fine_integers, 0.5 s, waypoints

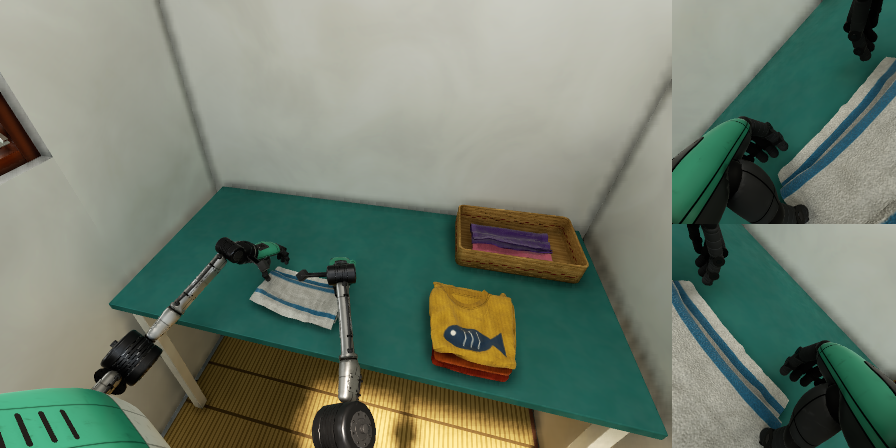R 806 -109 854, 13 4 -99, 94 31 13, 65, tips 15 7 125, 21 87 126, 3 87 125, -13 88 122, -27 90 109. L 809 102 853, 13 -4 -99, -94 31 -14, 66, tips 15 -6 124, 21 -87 125, 4 -87 125, -13 -87 122, -27 -89 109. Base. Camera 146 -350 1651, 74 26 -62, 31 -95 -4
80569,-10928,85353,17914,24778,1645,6538,1457,678,12462,2088,8685,12560,347,8748,12524,-1285,8787,12165,-2738,8998,10864,80913,10158,85294,-17946,24707,-1638,6639,1459,-583,12430,2142,-8719,12528,372,-8727,12541,-1252,-8749,12154,-2725,-8910,10923,0,0,0

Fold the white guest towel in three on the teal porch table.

78083,-11013,87307,17366,23985,3234,5255,1515,1423,12467,2085,8076,12566,433,8195,12531,-1283,7961,12167,-2735,8265,10921,78862,10547,87610,-17384,23902,-3285,4799,1518,-1673,12436,2089,-7801,12532,375,-8015,12547,-1249,-7823,12156,-2716,-8269,10934,-5,-1,0
